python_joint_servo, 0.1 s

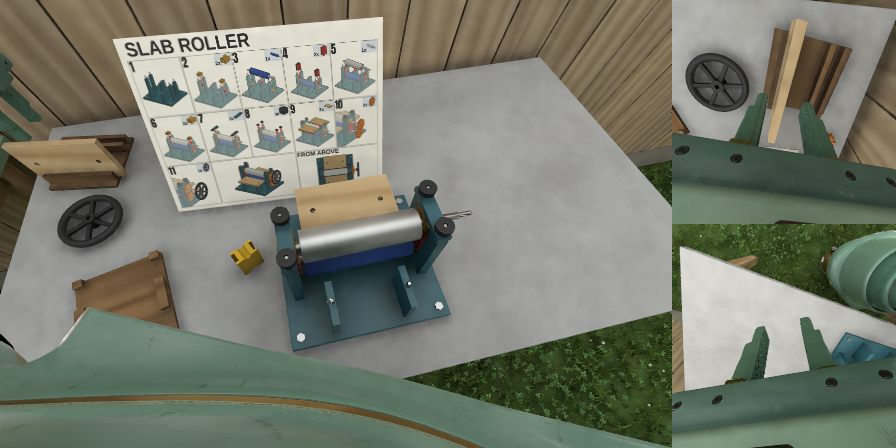R joints 80 94 -50 126 -126 135 107, 318 -422 302, 2 0 -100, -84 54 -1, 36. L joints 103 81 -104 70 123 -97 -56, 423 631 154, 1 1 -100, 96 28 1, 36. Torso joints 323. Base. Head 12 61. Camera 136 14 540, 47 10 -87, 21 -98 0
right.servo_j([1.389, 1.643, -0.873, 2.203, -2.199, 2.348, 1.870])
right.gripper.move(0.036)
left.servo_j([1.796, 1.410, -1.824, 1.221, 2.151, -1.693, -0.969])
left.gripper.move(0.036)
torso.move(0.323)
base.move(0.000, 0.000, 0.000)
head.move(0.216, 1.065)

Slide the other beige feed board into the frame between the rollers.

left.servo_j([1.710, 1.394, -1.839, 1.193, 2.128, -1.567, -1.052])
